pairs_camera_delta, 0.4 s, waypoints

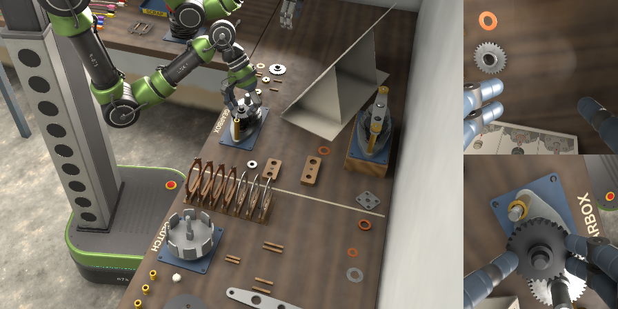R 29 -138 1428, -1 69 73, -81 -44 40, 41, tips 0 -29 144, 12 29 146, -12 29 146. L 209 -469 1671, 1 69 72, 50 -63 60, 67, tips 0 43 145, 12 -42 147, -12 -42 147. Base. Camera 1863, -1 -69 -72

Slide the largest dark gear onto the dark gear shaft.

R: position x=+0 y=+4 z=+4 rotation rx=-0.3 ry=-0.2 rz=-0.2 grip=-15 thumb thumb_x=+0 thumb_y=+30 thumb_z=-11 index index_x=+0 index_y=-26 index_z=-8 middle middle_x=+0 middle_y=-26 middle_z=-8 | L: position x=-1 y=+2 z=+0 grip=+1 thumb thumb_x=+0 thumb_y=+1 thumb_z=+0 index index_x=+0 index_y=+0 index_z=+0 middle middle_x=+0 middle_y=+0 middle_z=+0 | base forward=+0 left=+0 turn_left=+0.0
